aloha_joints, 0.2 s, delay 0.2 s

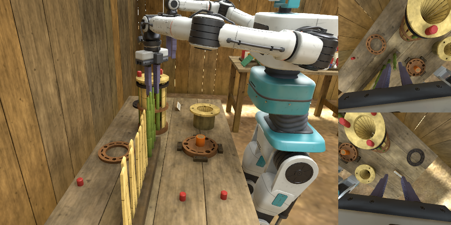R joints 119 56 -113 83 105 -94 -6, 498 -382 348, 0 0 -100, 51 -86 0, 48. L joints 99 10 -96 66 100 -89 16, 539 34 281, 0 0 -100, -64 -77 0, 28. Torso joints 391. Base. Camera 399 957 608, 7 -91 -41, -100 -8 2
[1.722, 0.168, -1.676, 1.160, 1.740, -1.557, 0.285, 0.22, 2.082, 0.978, -1.969, 1.452, 1.840, -1.643, -0.104, 0.37, 0.391, 0.000, 0.000, 0.000]

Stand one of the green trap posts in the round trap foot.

[1.724, 0.167, -1.675, 1.159, 1.741, -1.558, 0.284, 0.00, 2.082, 0.977, -1.969, 1.452, 1.840, -1.643, -0.104, 0.37, 0.391, 0.000, 0.000, 0.000]
